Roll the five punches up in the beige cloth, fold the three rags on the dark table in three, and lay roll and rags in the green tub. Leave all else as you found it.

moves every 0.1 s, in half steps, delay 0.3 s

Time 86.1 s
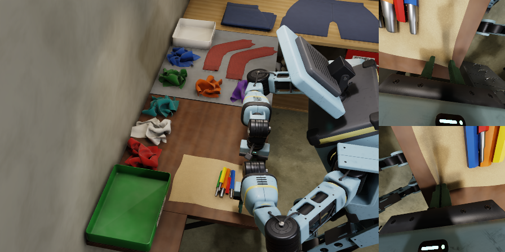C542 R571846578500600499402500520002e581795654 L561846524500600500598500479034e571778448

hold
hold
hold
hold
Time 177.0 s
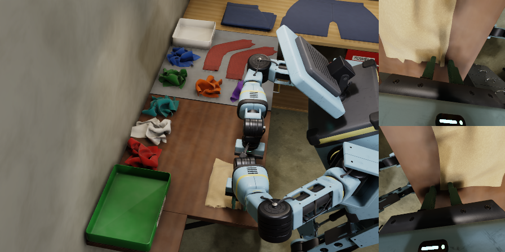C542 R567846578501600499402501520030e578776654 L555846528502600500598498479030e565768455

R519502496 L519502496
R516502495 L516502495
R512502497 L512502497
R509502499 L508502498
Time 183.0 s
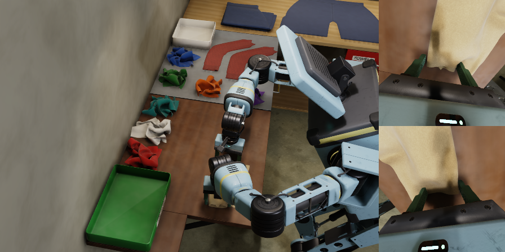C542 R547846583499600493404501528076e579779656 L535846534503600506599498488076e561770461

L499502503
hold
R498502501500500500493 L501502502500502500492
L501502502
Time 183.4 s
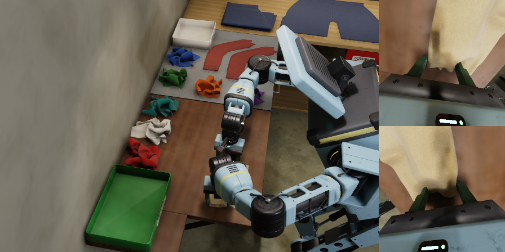C542 R547846583500600493404502528068e579779656 L535846534503600507599498488068e561770461

R499502498 L501502502
hold
R499502498501500502493 L499502503500500500493
hold
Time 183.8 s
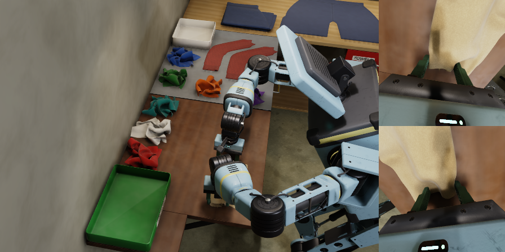C542 R547847583500600493404502528061e579779656 L535846534503600506599498488060e561770461

L501502502
hold
R499504498500500500492 L501502502502500499493
R499502498
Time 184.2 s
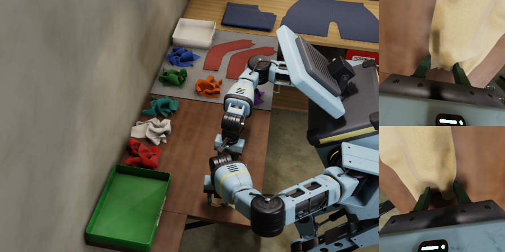C542 R547846582499600493404501528054e579779655 L535846535503600506599498488053e561770461

hold
hold
R499502498500500500493 L499502503500500500493
hold
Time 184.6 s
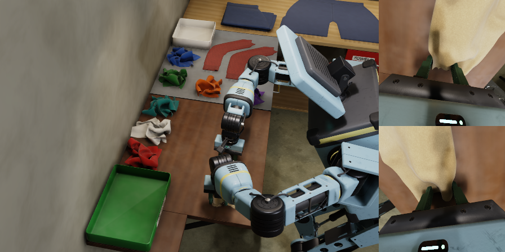C542 R547846582500600493404502528046e579779655 L536846535503600507599498488046e561770461

hold
hold
R499502498500500500493 L500502500500500500492
L501502502
hold
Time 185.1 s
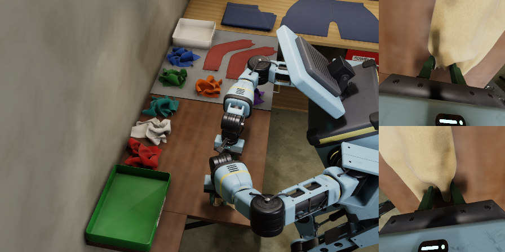C542 R547846582500600493404502528039e579779655 L536846535503600507599498488039e561770462

hold
R499502498499500503492 L498502501500500500493
R501502497 L499502503
R500504500500500500500
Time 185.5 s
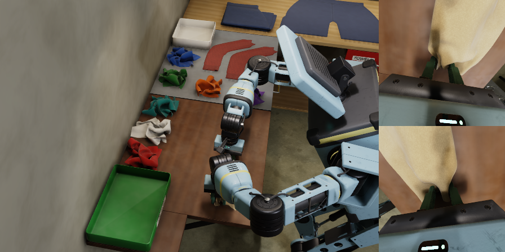C542 R547846582500600493404502528032e579779655 L536846535503600507599498488031e561770462

hold
R500502500500500500493 L500502500500500500493
R499502498
L499502503
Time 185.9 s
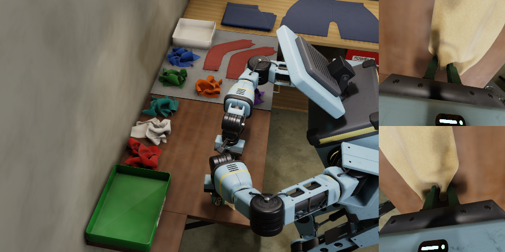C542 R547846581499600493404501528024e579779655 L536846535503600506599498488024e561770462

hold
R500502500
hold
hold
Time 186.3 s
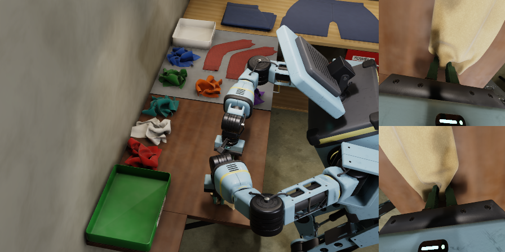C542 R547846581499600493404501528017e578779654 L536846536503600506599497488018e561770462

R500502500500500500492 L500502500501500502491
R500502500500500500492 L500502500501500502491
R500502500500500500493 L500502500500500500492
R500502500500500500495
hold
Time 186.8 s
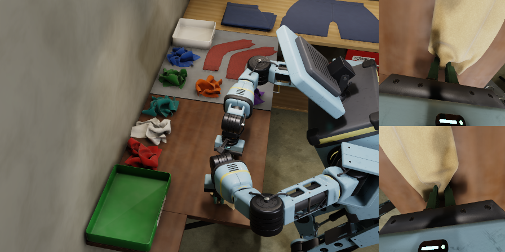C542 R547846581499600493404501528010e578779654 L536846536503600507599498488009e561770462

hold
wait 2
R498502501500502500490
hold
hold
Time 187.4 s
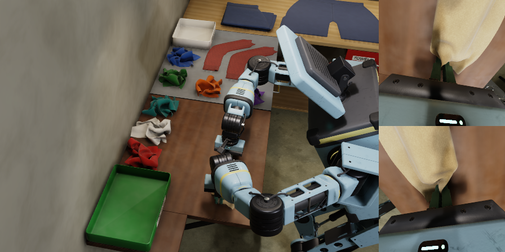C542 R547846581499600493404501528004e578779654 L536846536503600507599498488007e561770462

hold
hold
hold
hold
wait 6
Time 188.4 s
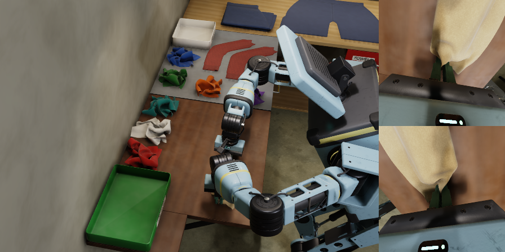C542 R547846581499600493404501529003e578779654 L536846536503600507599498488007e561770462

hold
hold
hold
hold
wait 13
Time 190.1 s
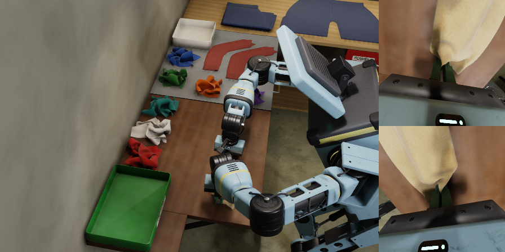C542 R547846581499600493404501529003e578779654 L536846536503600507599498488007e561770462

hold
hold
hold
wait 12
R500498500 L497498499
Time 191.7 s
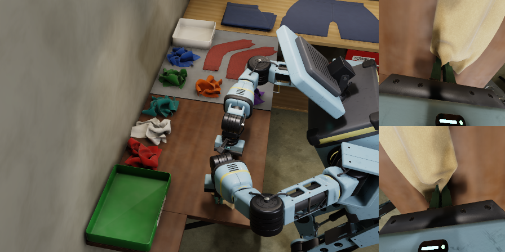C542 R547846581499600493404501529003e578779654 L536846536503600507599498488007e561770462

R500494500 L497494499
R500490500 L500490500
R500486500 L500486500
R500484500 L500484500
R500482500 L500482500
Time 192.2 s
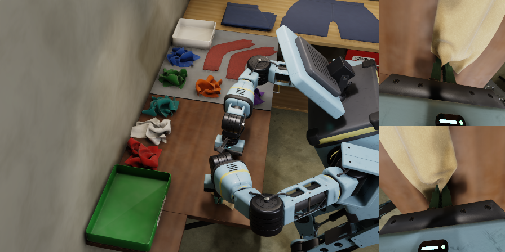C542 R547845581499600493404501529003e578778654 L536845536503600507599498488007e561770462

R500480500 L500480500
R500480500 L500480500
R501480502 L500482500
R500482500 L500484500
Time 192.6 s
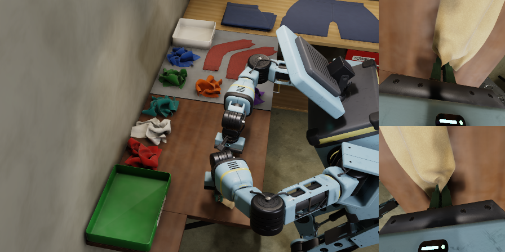C542 R547842581499600493404501529003e578777655 L536842536503600507599498488007e561769462

R500486500 L500486500
R500488500 L500490500
hold
hold
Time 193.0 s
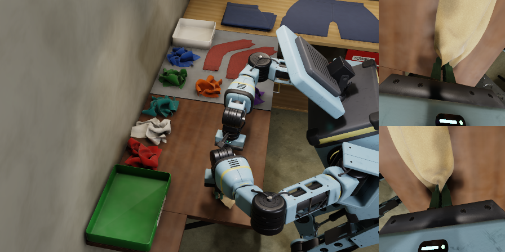C542 R547839581499600493404501529003e579775655 L536838536503600506599498488007e562767461

hold
hold
hold
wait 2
R500496500
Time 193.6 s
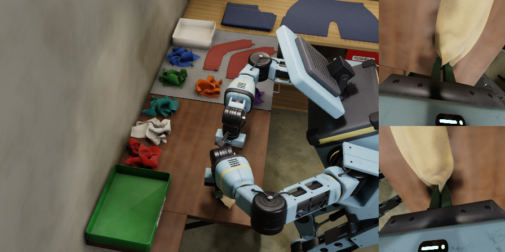C542 R547838581499600493404501529003e579774655 L536837536503600506599498488007e562767461

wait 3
R500506500 L500506500
R500514500 L500514500
R500518500 L500520500
R500520500 L502522499
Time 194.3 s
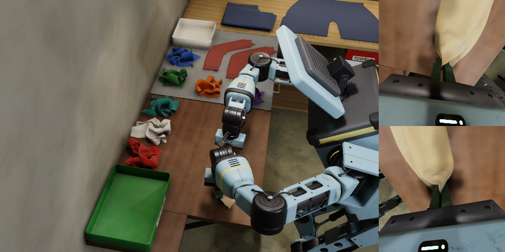C542 R547839581499600493404501529003e579775655 L536838536503600507599498488007e561767461

R500520500 L502522499
R501518502 L502518499
R501516502 L500514500
R500512500 L500510500
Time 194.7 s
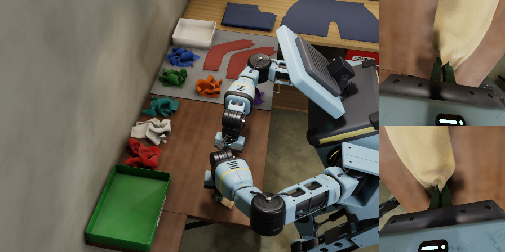C542 R546842581499600493404501529003e578777655 L536842536503600507599498488007e561769461

R502506499 L500506500
hold
hold
hold
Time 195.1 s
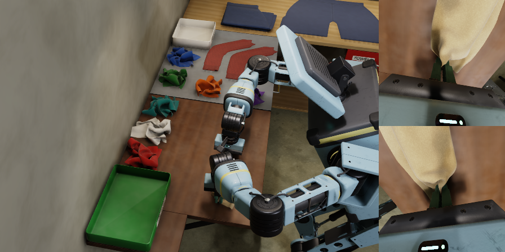C542 R546845581499600493404501529003e579778655 L536845536503600507599498488007e561770462

L500500500500500500505
hold
hold
hold
hold
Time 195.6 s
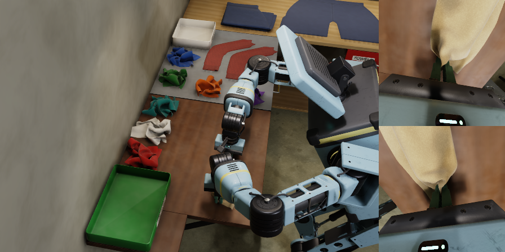C542 R547845581499600493404501529003e579778655 L536845536503600507599498488012e561770462

hold
L500500500500500500494
L500500500500500500494
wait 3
L500500500500500500490
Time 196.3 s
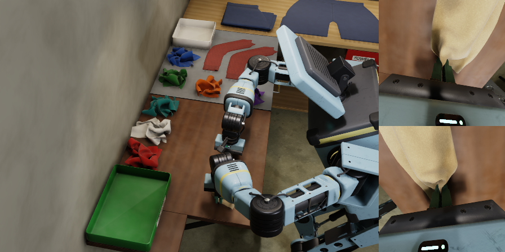C542 R547845581499600493404501529003e579778655 L536845536503600507599498488005e561770462

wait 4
R500498500 L502496499
R500492500 L502492499
R500486500 L500486500e502484499
R501482502 L500484500e502482499
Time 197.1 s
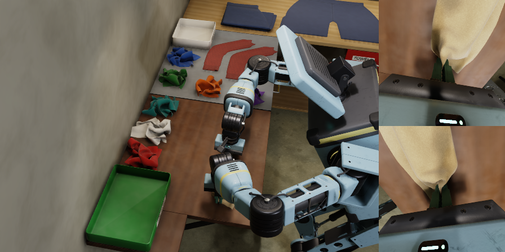C542 R547845581499600493404501529003e579778655 L536845536503600507599498488004e561770462

R501480502 L500480500e502486499
R501478502 L501478497e502494499
R500474500 L499474498
R500476500 L500476500
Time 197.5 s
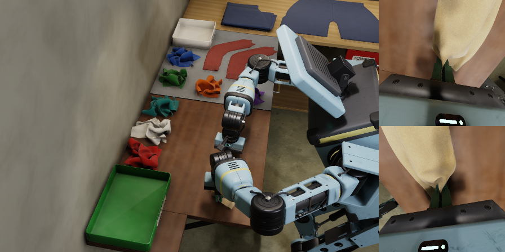C542 R547842581499600493404501529003e579777655 L536842536503600507599498488004e561768462

R500474500 L500472500
R501472502 L500472500
R501474502 L500476500
R501480502 L500480500
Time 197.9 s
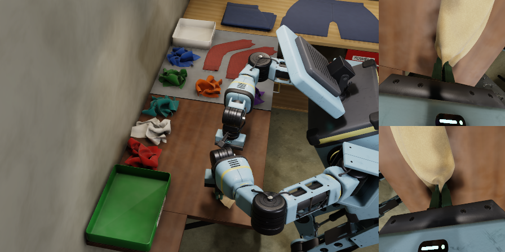C542 R547838581499600493404501529003e579775655 L536838535503600506599498488004e562767461

R500484500 L499482498
R500488500 L499486498
hold
hold
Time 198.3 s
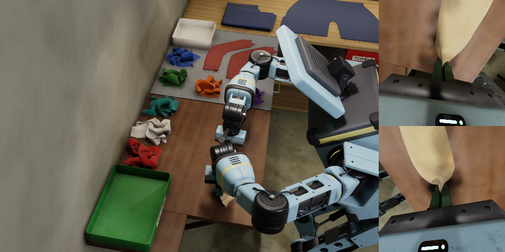C542 R547834582499600493404501529003e579772656 L536833535503600506599498488004e562765461

hold
hold
hold
hold
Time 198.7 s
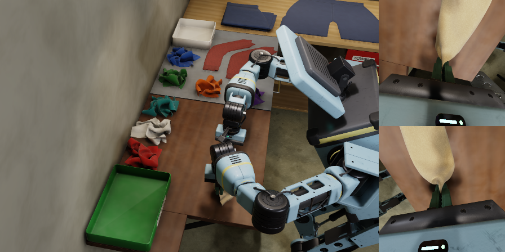C542 R547833582499600493404501529003e579772656 L536832535503600506599498488004e562764460

hold
hold
hold
hold
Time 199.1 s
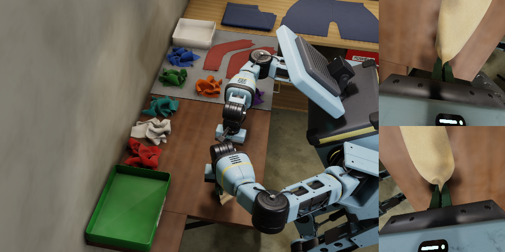C542 R547833582499600493404501529003e579772656 L536832535503600506599498488004e562764460

hold
hold
hold
hold
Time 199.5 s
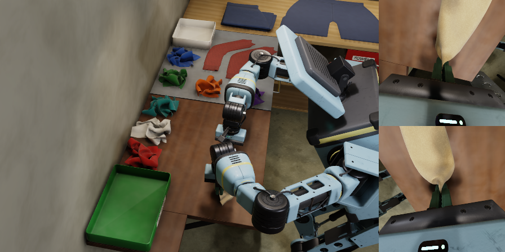C542 R547833582499600493404501529003e579772656 L536832535503600506599498488004e562764460

hold
hold
hold
hold
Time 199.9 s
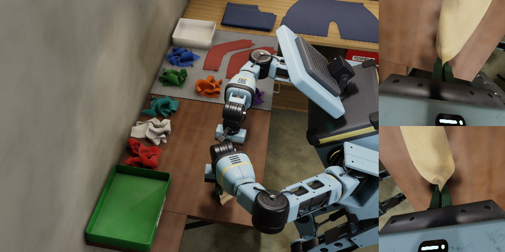C542 R547833582499600493404501529003e579772656 L536832535503600506599498488004e562764460

hold
hold
hold
hold
hold
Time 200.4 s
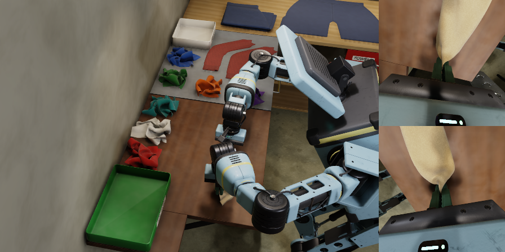C542 R547833582499600493404501529003e579772656 L536832535503600506599498488004e562764460

hold
hold
hold
hold
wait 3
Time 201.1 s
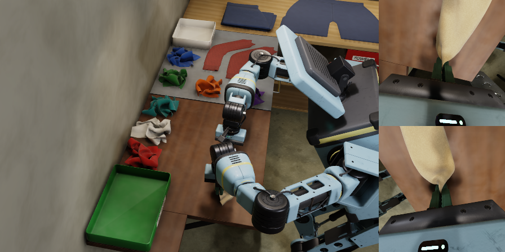C542 R547833582499600493404501529003e579772656 L536832535503600506599498488004e562764460

hold
hold
hold
hold
hold
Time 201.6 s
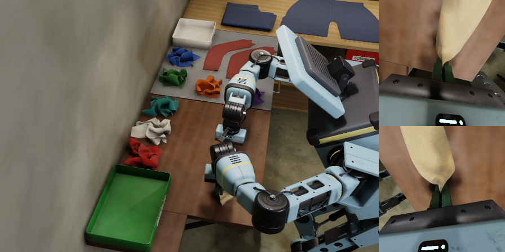C542 R547833582499600493404501529003e579772656 L536832535503600506599498488004e562764460

hold
hold
hold
hold
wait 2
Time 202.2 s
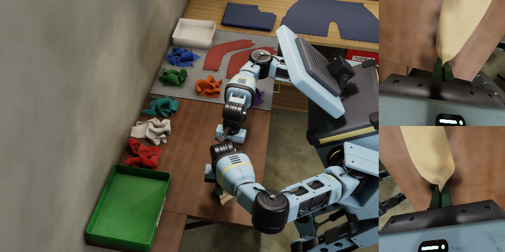C542 R547833582499600493404501529003e579772656 L536832535503600506599498488004e562764460

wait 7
R499492491 L499492491
R498488480 L498490480
R496488470 L496490470
R499494466 L498494464
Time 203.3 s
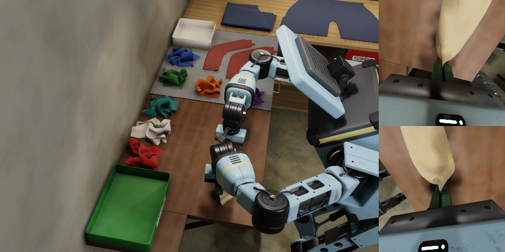C542 R547833582499600493404501529003e579772656 L536832535503600506599498488004e562764460

R504500467 L503498466
R507504473 L509504472
R516508479 L516510479
R523512484 L524512486
